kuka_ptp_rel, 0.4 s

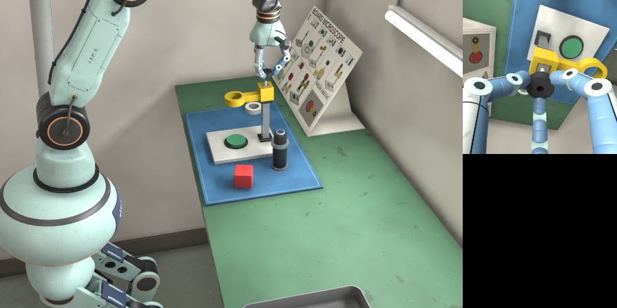R joints -8 18 77 1 75 -157, 516 82 248, 1 5 -100, -96 27 1, 27, tips 0 -21 146, 18 11 146, -19 11 146. Torso joints 249. Base. Camera 160 -1113 852, 16 80 -58, 97 -22 -3

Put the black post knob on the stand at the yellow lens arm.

PTP_REL {A1 -0.14, A2 -0.19, A3 0.68, A4 -0.33, A5 -0.86, A6 0.12}
GRIP(11.8)
SET_thumb({thumb_x 0.0, thumb_y -1.6, thumb_z 0.6})
SET_index({index_x 0.8, index_y -0.9, index_z -0.2})
SET_middle({middle_x 0.0, middle_y 1.1, middle_z 0.7})
